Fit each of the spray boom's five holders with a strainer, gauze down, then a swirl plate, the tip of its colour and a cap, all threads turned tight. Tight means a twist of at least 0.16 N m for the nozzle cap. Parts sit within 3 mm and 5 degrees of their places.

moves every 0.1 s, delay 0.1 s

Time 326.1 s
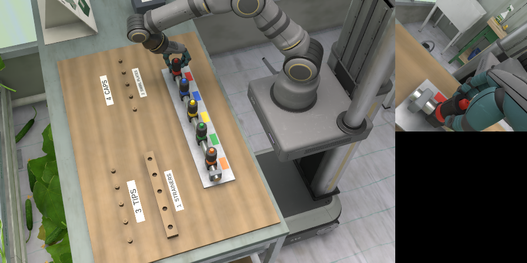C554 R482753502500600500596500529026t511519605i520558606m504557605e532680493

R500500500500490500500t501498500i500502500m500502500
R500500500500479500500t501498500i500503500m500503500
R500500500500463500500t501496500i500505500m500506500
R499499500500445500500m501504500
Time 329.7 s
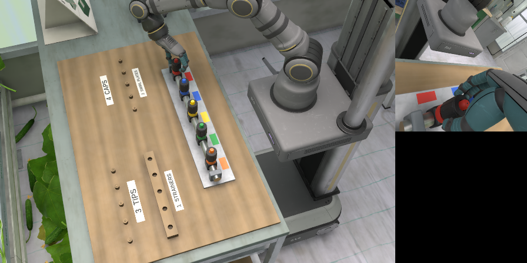C554 R482753502500600500582500443035t512515605i520564606m506563605e530682495

R500500500500499500500
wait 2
R500500500500501500500t500506500i500494500m500495500
R500500500500502500500
R500499500500506500500t500506500i500493500m500495500
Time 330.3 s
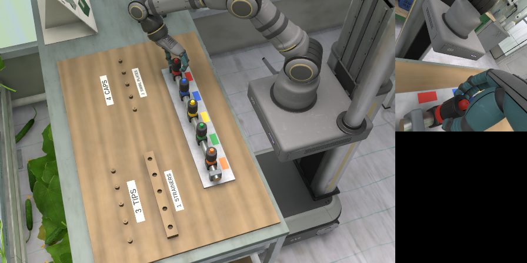C554 R483753502500600500582500443031t512517605i520561606m506561605e530682495

R500499500500511500500t500501500i500493500m500495500
R500499500500524500500i500493500m500495500
R500500500500537500500t501502499i500497499m500499499
R499500500500553501500t502513497i499495498m500496498
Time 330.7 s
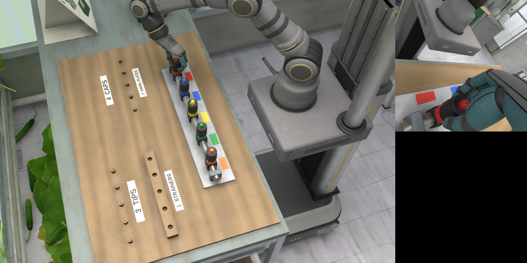C554 R483753502500600500572500430025t512518605i521555606m506556606e532681496

R499500500500564501500t503523493i498491496m499492496
R499499500499572500500t504528490i497487495m499488495
R499499500499575500500t503527491
R499499500499575500500
